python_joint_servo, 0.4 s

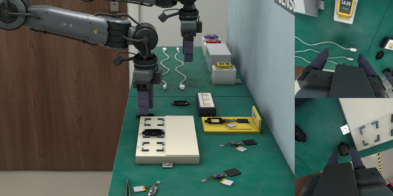R joints -18 2 -9 99 5 -81 16, 316 -205 33, 0 0 -100, -21 -98 0, 43. L joints 7 -2 -20 86 4 -93 16, 451 104 109, 0 0 -100, 0 -100 0, 94. Torso joints 618. Base. Camera 366 -1435 521, -3 94 -35, 100 3 -1
right.servo_j([-0.306, 0.033, -0.150, 1.723, 0.096, -1.417, 0.275])
right.gripper.move(0.043)
left.servo_j([0.118, -0.038, -0.348, 1.504, 0.074, -1.628, 0.275])
left.gripper.move(0.094)
torso.move(0.618)
base.move(0.000, 0.000, 0.000)

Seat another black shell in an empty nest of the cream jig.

right.servo_j([-0.305, 0.028, -0.145, 1.711, 0.093, -1.405, 0.272])
